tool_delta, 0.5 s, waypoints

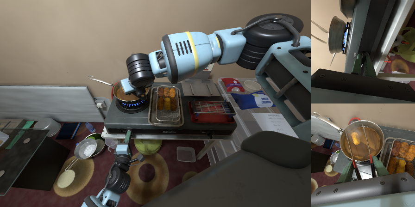R -91 348 386, -23 82 52, 89 -3 45, 55. L -138 551 264, 1 21 98, 3 98 -21, 11. Base. Head -24 49. Camera 1144, 0 75 66, 100 0 0

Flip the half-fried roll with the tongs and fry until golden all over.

R500500500499500500499 L500499499499500444496 B500500500
